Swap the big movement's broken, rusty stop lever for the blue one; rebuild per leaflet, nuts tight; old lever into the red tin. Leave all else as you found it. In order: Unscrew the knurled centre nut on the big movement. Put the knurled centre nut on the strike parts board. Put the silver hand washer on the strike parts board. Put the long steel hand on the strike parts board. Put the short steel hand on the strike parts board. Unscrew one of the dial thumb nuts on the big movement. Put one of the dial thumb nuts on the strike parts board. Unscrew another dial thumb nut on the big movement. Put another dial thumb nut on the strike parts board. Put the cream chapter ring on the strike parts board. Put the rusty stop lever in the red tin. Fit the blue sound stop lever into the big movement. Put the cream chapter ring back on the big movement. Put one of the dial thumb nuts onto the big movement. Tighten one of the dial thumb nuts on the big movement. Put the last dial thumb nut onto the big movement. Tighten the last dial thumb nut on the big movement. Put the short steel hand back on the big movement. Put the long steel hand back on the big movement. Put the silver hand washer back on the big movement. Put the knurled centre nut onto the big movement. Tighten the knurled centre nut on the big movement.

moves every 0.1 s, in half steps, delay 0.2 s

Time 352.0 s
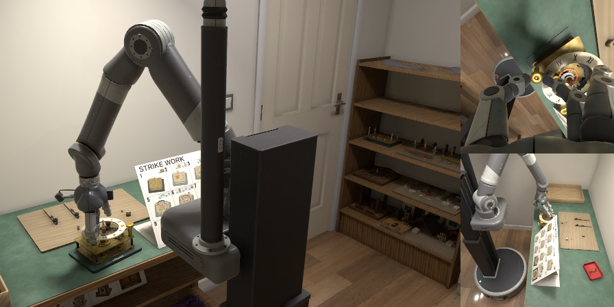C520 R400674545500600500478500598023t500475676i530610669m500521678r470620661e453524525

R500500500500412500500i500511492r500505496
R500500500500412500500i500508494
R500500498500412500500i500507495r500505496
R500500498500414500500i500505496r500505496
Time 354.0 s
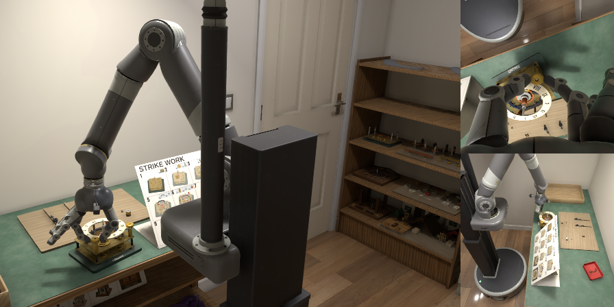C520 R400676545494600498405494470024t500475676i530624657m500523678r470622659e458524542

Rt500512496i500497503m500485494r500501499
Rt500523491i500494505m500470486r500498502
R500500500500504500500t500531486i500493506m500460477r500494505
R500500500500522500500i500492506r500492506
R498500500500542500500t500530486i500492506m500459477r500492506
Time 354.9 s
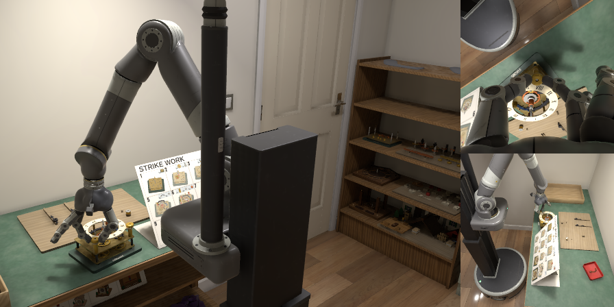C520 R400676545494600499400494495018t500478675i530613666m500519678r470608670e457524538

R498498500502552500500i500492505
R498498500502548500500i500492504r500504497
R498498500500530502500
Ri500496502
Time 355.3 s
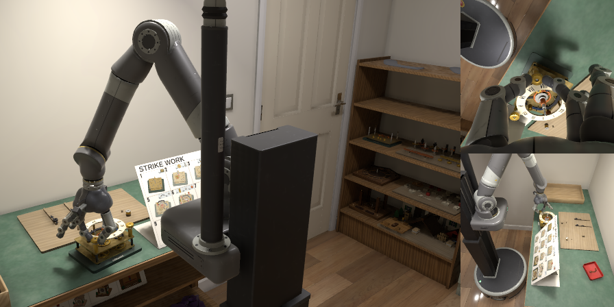C520 R400676545494600502406494533018t500478675i530603673m500519678r470605672e456523533

R498498500500504500500i500497501
hold
hold
Rt500522491m500468484r500505497
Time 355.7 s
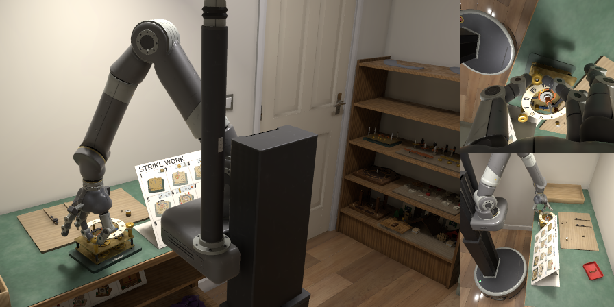C520 R400676545494600503411494545018t500478675i530597676m500519678r470602674e455523531

Rt500508497m500488496r500502499
Rt500499500i500501500m500501500r500501500
Rt500498500m500502500
Rt500497500m500503500
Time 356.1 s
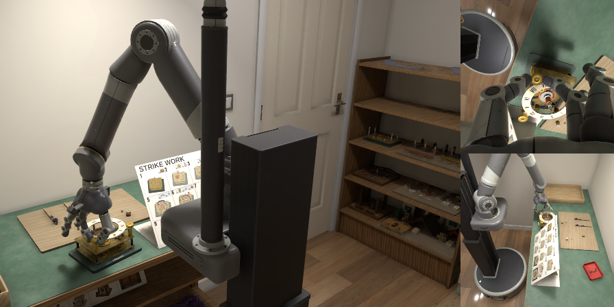C520 R400676545494600503411494545019t500477676i530595676m500520678r470603673e455523531

Rt500497500m500503500r500498501
Rt500496500i500514492m500504500r500511493
Ri500517490r500514491
R502500500t500499500i500516490
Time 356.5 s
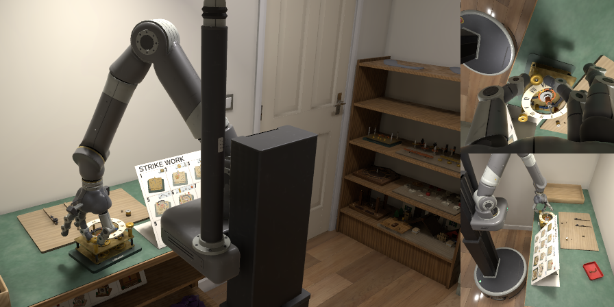C520 R400676545494600503411494546026t500473676i530596676m500523678r470602674e456523531

Ri500514490m500501500r500507495
Ri500511492r500505496
Ri500509493r500505496
Ri500506495r500507494
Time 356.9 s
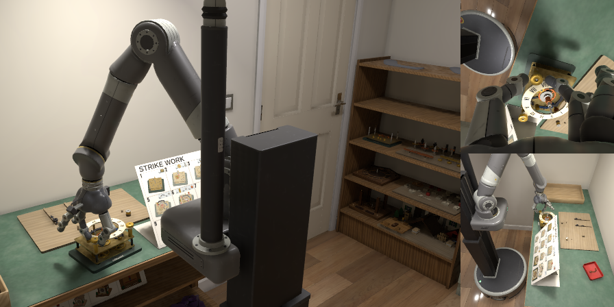C520 R400676545494600503411494546032t500471676i530614665m500526678r470614666e456523531

R500498500r500507494
hold
R500494500
R500490500
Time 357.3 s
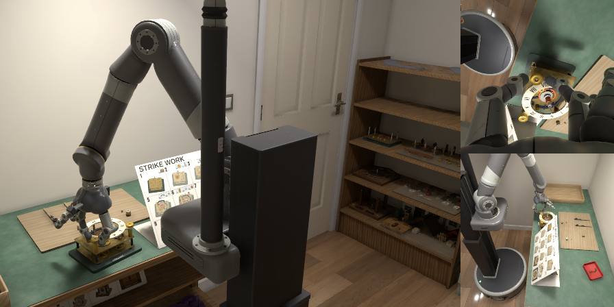C520 R400676545494600503411494546032t500471676i530624657m500526678r470622659e456523531

R500486500
R500484500
hold
hold
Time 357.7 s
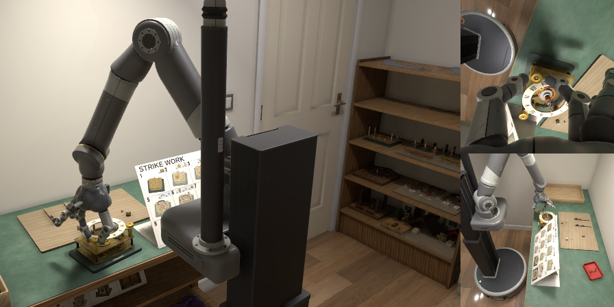C520 R400674545494600503411494546032t500471676i530624657m500526678r470624657e457522530

R500500500
hold
R502498500t500501500m500499500
R502488500
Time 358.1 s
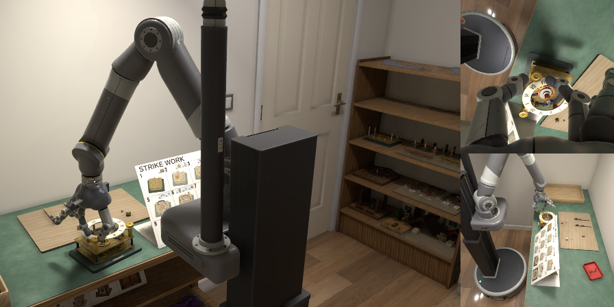C520 R400672545494600503411494546032t500471676i530624657m500526678r470624657e458522530

R500478500
R500468500
R497462503500498500500
R485466519500490500500
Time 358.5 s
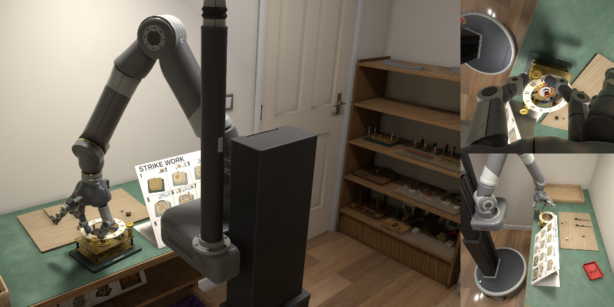C520 R400669545494600503411494546030t500472676i530624657m500525678r470624657e460520529

R469474536500482500500
R453488551500474498500e478514524
R442498565500468498500e463526535
R436502573500464500500
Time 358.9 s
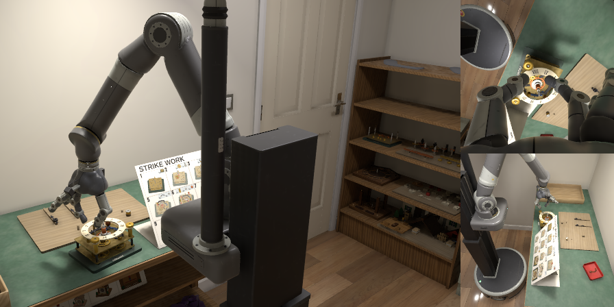C520 R396662550494600503407493537030t500472676i530624657m500525678r470624657e464519531

R433500577500462502500
R433500577500460502500
R433500577500460500500
R431500576502460500500
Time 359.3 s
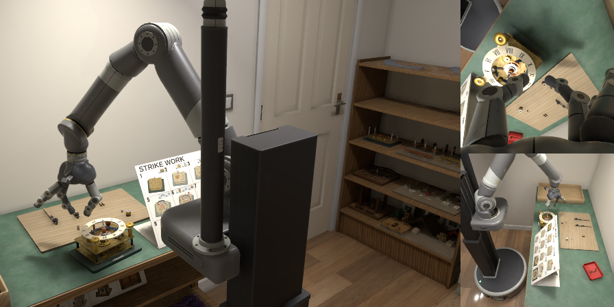C520 R381662567494600500401494509030t500472676i530624657m500525678r470624657e455526540

R431502576501462502500
R433506577500462502500
R433510577500462502500
R431518576501462502500
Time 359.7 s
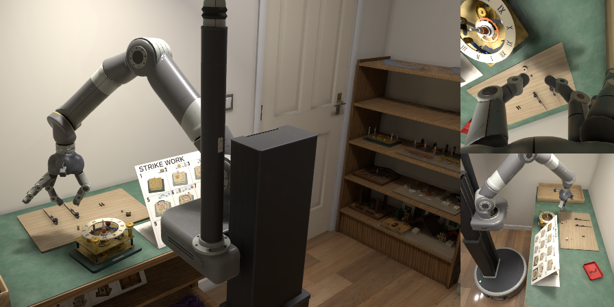C520 R366663583494600498402494479030t500472676i530624657m500525678r470624657e447537553

R434528573501462502500
R439540568502464500500
R445554561502468500500
R455566545501476502500
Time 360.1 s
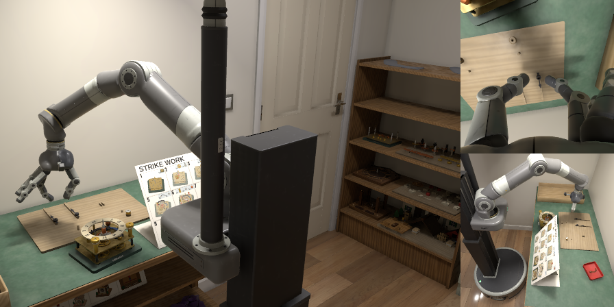C520 R351668600495600496413494451030t500472676i530624657m500525678r470624657e438554565

R470572530501484502500
R484566517501492502500
R494556507
R498530501501500502500
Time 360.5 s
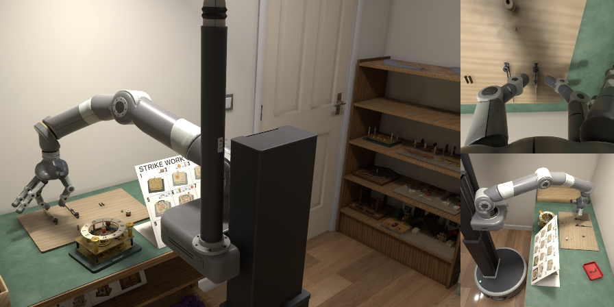C520 R343682609496600495422494437030t500472676i530624657m500525678r470624657e429577570

R500508500
hold
hold
R498516500
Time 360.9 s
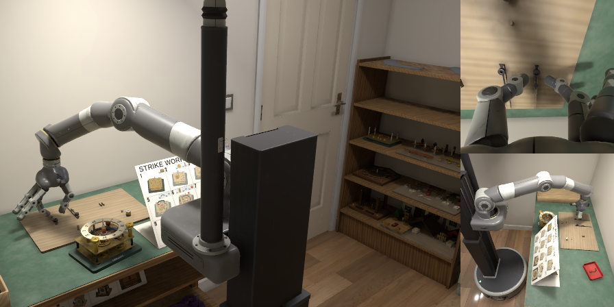C520 R343688610495600496423494437030t500472676i530624657m500525678r470624657e428583571

R499532498
R499540498
R498532500
R500518500
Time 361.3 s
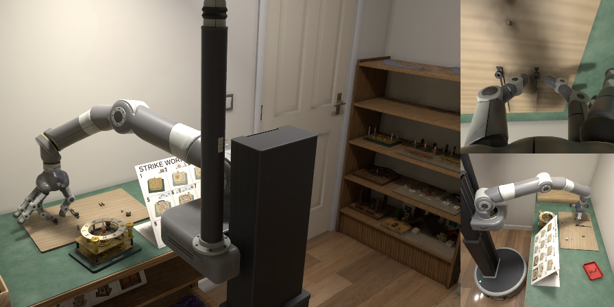C520 R342693609495600496423494437030t500472676i530624657m500525678r470624657e427585571

hold
hold
Rt500505500m500496500
Rm500495500
Rt500505500m500495500
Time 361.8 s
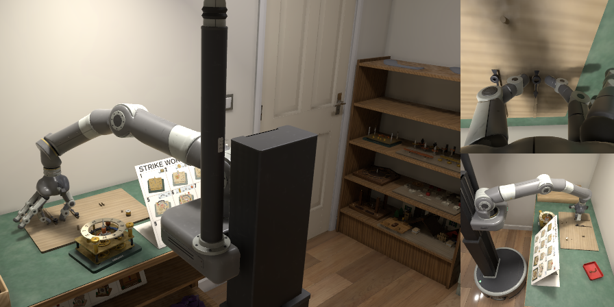C520 R342696609495600496423494437030t500472676i530624657m500525678r470624657e427588571

Rt500505500m500495500
Rt500505500m500495500
Rt500505500m500495500
Rt500501500m500499500
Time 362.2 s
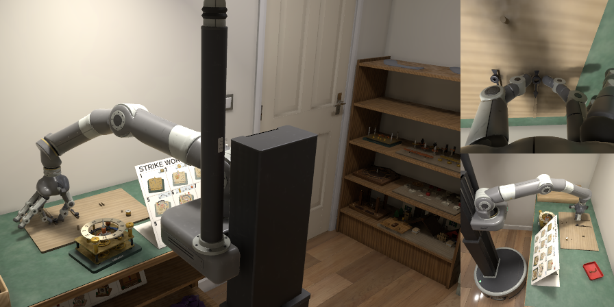C520 R342696609495600496423494437019t500477676i530624657m500520678r470624657e427588571

Rt500503499i500499501m500495498r500499500
Rt500506497i500494505m500490496r500496504
Rt500507497i500493506m500489496r500493506
Rt500507497i500492506m500489496r500492506
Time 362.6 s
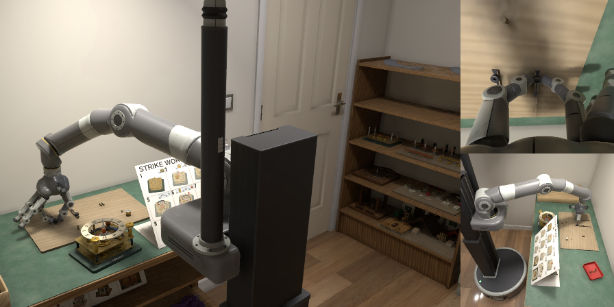C520 R342696609495600496423494437015t500480676i530624657m500518678r470624658e427588571

Ri500492506r500492506
Ri500492506r500492506
Ri500492505r500492505
Rt500506498i500492505r500492505
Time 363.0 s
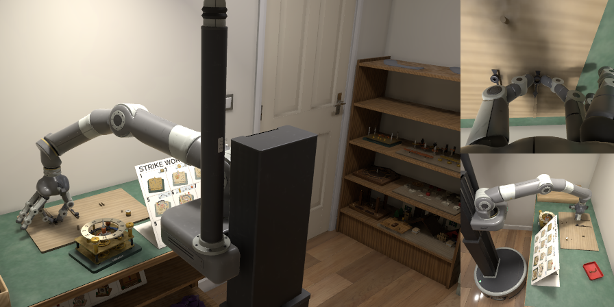C520 R342696609495600496423494437013t500481675i530615664m500517678r470615665e427588571

R500498500i500492505r500492505
R500490500i500492505r500492505
R502478500i500492504r500492504
R502462500i500493504r500496502
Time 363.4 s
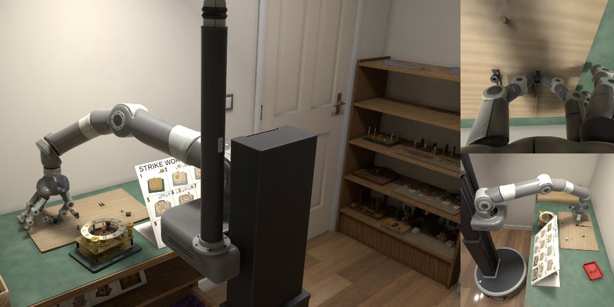C520 R342696609495600496423494437013t500481675i530606671m500517678r470606671e427588571

R502448499i500494503r500497501
R510432494500504500500r500497501
R520422486500512500500
R535418473500524500500
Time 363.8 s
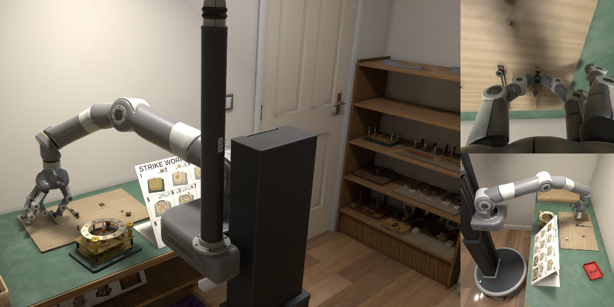C520 R342688609495600496423493437013t500481675i530597676m500517678r470598675e428582571

R552422463498536500500
R567436452498546500500
R579454444499552498500
R584472439499556498500
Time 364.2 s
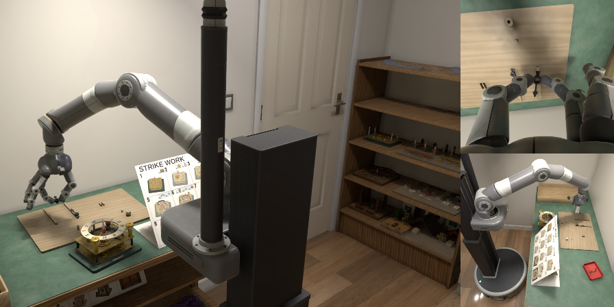C520 R350671604493600497413493451013t500481675i530595676m500517678r470596676e436561567

R584484437499558498500
R587492436499560498500
R587496436498560500500
R587500436498558500500
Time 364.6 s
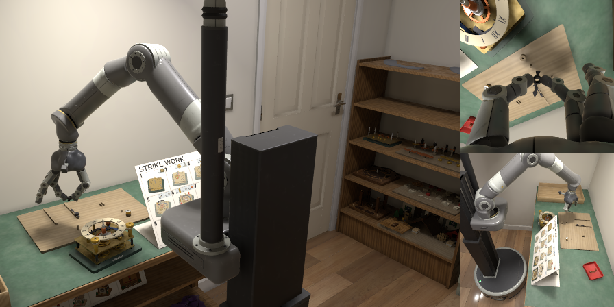C520 R368664591493600500401493492013t500481675i530595676m500517678r470596676e447539557

R586500438499558498500
R581500441499556498500
R572502445499550498500
R559510458499540498500
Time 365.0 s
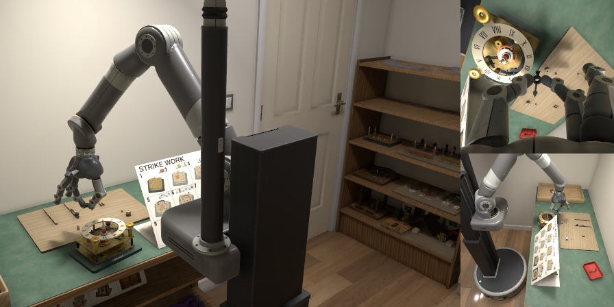C520 R387663577493600503407492537013t500481675i530595676m500517678r470596676e456526544

R542516471500528498500
R522512485500514498500
hold
R500500500
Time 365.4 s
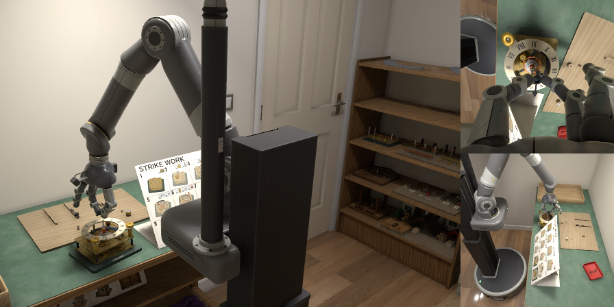C520 R400665567494600505424493564013t500481675i530595676m500517678r470596676e461521536

R500500500498500500500
hold
R500500500
R500502500502498499500
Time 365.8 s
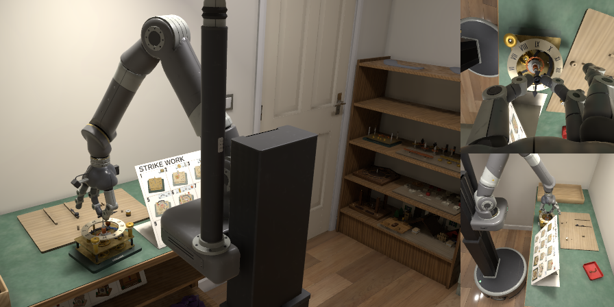C520 R401666567495600504425493566013t500481675i530595676m500517678r470595676e461521535

R499512496505492497500
R497522493509486498500
R499526496507490497500
R502524499
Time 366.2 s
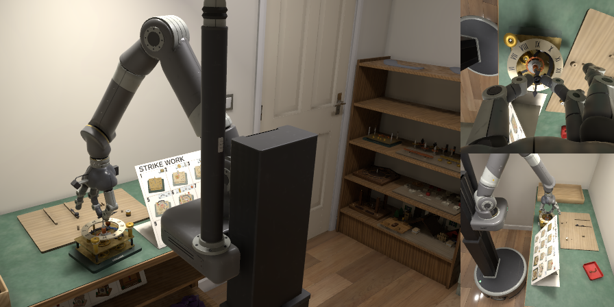C520 R401667566496600506423493564013t500481675i530595676m500517678r470595676e460521535

R501520502
R502516500
R500508500
hold
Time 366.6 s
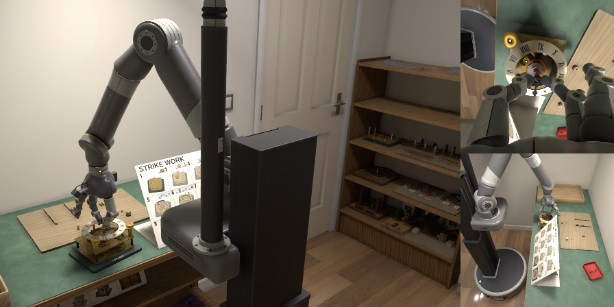C520 R401672566497600508420492560013t500481675i530595676m500517678r470595676e456524535

R500500500
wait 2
R500500500501500502500
R502502500503498503500
R502504500
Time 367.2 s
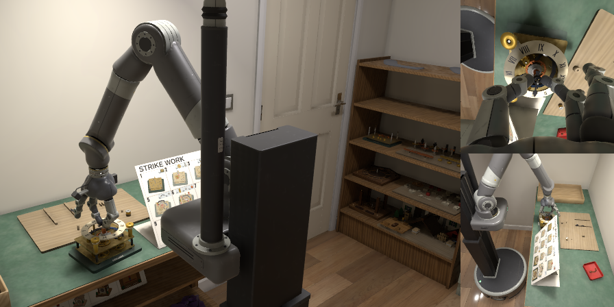C520 R401673566497600508420492560013t500481675i530595676m500517678r470595676e455524535

R500504500
R498506500
R500506500
hold
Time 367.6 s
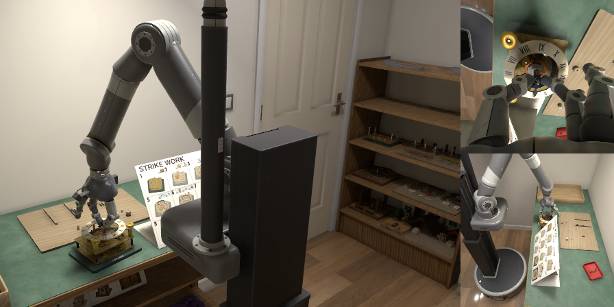C520 R401674566495599510420490559013t500481675i530595676m500517678r470595676e455524534

hold
hold
R500506500
R500512500
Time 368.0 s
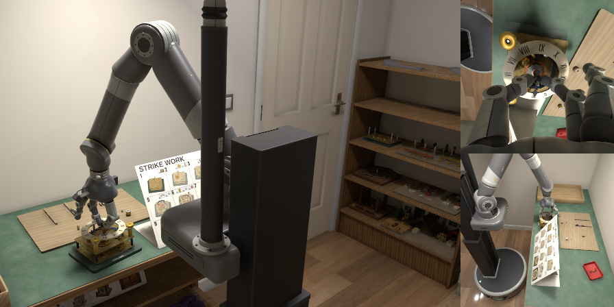C520 R401675566495599510420490559013t500481675i530595676m500517678r470595676e455525535

hold
hold
hold
hold
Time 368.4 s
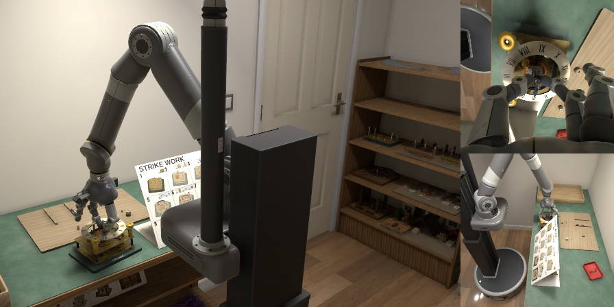C520 R401677566496599510420491559013t500481675i530595676m500517678r470595676e453525535

Rt500504499m500491497r500499500
Rt500501500m500497499
Rt500499500m500501500r500501500
Rt500498500m500502500r500501500
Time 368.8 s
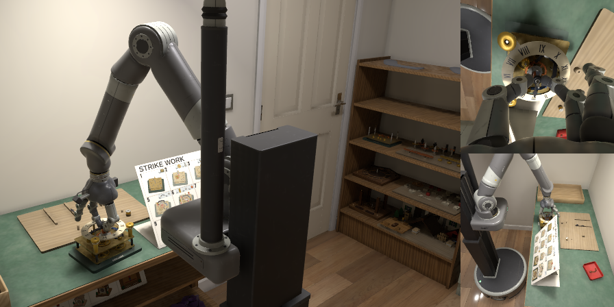C520 R401677566495599510420490559013t500481676i530595676m500517678r470595676e453525535

Rt500497500m500503500
Rt500496500m500504500
Rt500496500i500514492m500505500r500514492
Ri500519489r500519489
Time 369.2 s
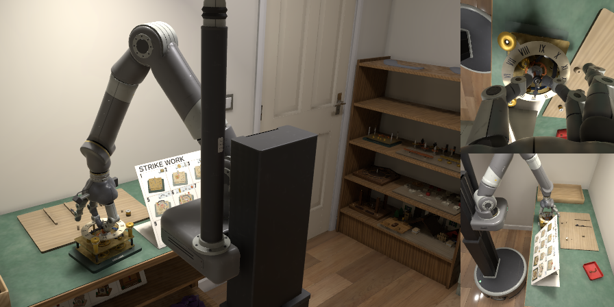C520 R401676566495599510420490559018t500478676i530595676m500519678r470596676e453525535

Rt500498500i500520488m500502500r500522486
Ri500517488r500516489
Rt500499500i500511491r500510492
Ri500507494
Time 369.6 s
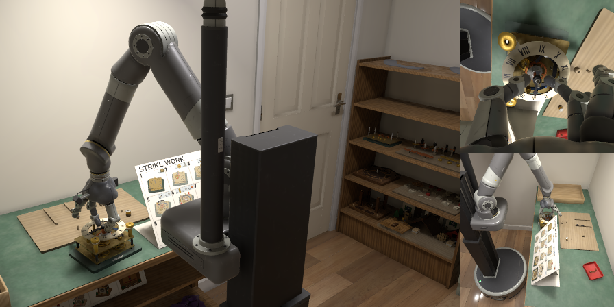C520 R401676566495599510420490559026t500475676i530612667m500524678r470614666e453525535

Rr500502498
Rr500505496
Ri500501499
R500498500r500503497
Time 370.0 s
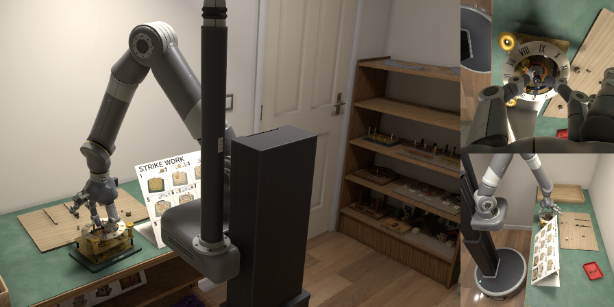C520 R401676566495599510420490559027t500474676i530624658m500524678r470621660e453525535

R500488500
R500478500
R500468500
R500462502
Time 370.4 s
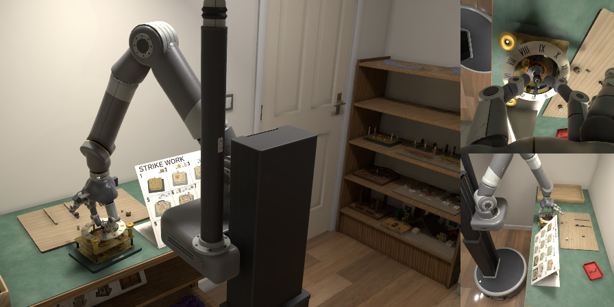C520 R401675566495599510420490559027t500474676i530624657m500524678r470625657e454525535

R491458512500494500500
R480458526498488500500
R464472547498478500500
R452488567498468500500
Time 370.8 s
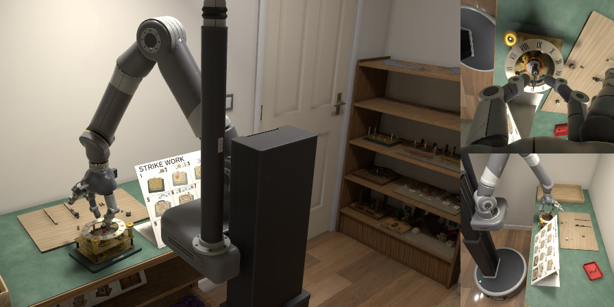C520 R400667567495599510419490558027t500474676i530624657m500524678r470625657e460521534

R443498577498462500500
R438500580498462500500
R438500580498462500500
R440500581498460500500
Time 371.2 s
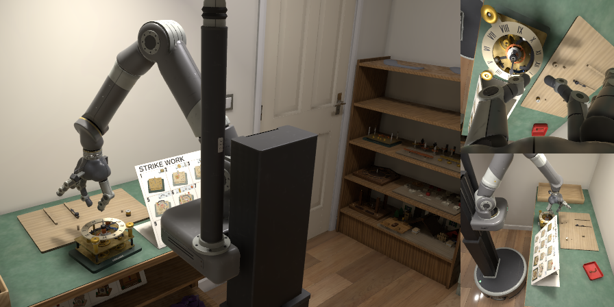C520 R390663580493600507408491538027t500474676i530625657m500524678r470625657e457525543

R440502581498460500500
R440506581498460501500
R439516578498462501500
R441526577500464500500
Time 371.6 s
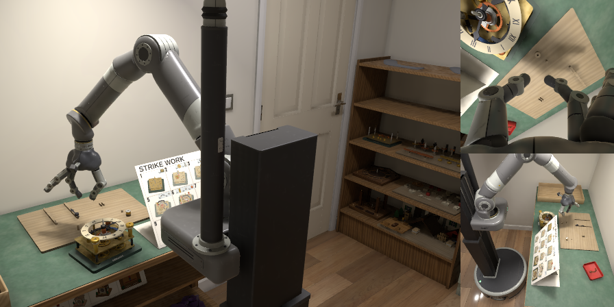C520 R377664598494600503401493508027t500474676i530625657m500524678r470625657e451536557

R445540571500466500500
R451554562500468502500
R464566547500476502500
R477570530502486500500
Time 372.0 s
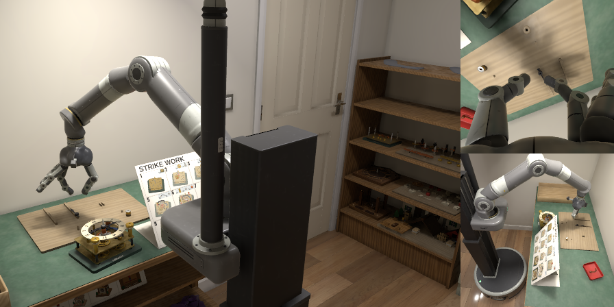C520 R363669615494600499402494480027t500474676i530625657m500524678r470625657e443554570

R487566513502492500500
R493554503
R500530500
hold
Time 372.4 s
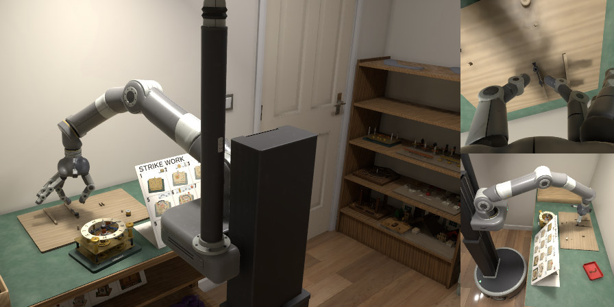C520 R358684622495600497406494467027t500474676i530625657m500524678r470625657e437572577

R500500500
R498500500
hold
R500502498
